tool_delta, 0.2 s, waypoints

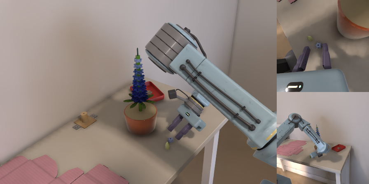R 84 629 769, -70 64 -33, -44 -1 90, 36. Camera 665, -2 53 85, 100 4 0

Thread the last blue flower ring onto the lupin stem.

R499498512500500500500
